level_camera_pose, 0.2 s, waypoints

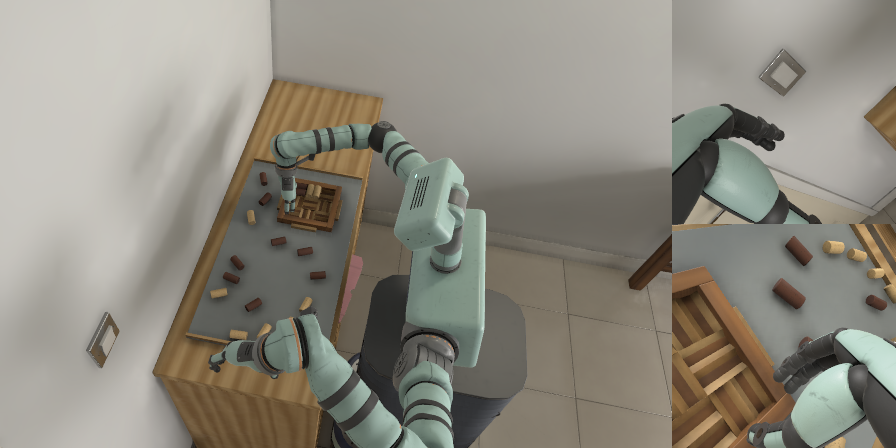R -56 1292 1061, -1 96 27, 2 27 -96, 39, tips 12 14 105, 18 65 105, 3 65 106. L -98 912 366, 0 100 0, 98 0 -18, 81, tips 13 10 103, 18 -89 104, 3 -90 105. Base. Camera 1367, 5 80 60, 100 -7 0
R486823515499596527502527404039t500500500i500500500m500500500 L476728341500600500598500482081t500500500i500500500m500500500 B500500500

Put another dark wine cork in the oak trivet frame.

R482825499499599512517512402039m501500500 L475728341500600500598500482081
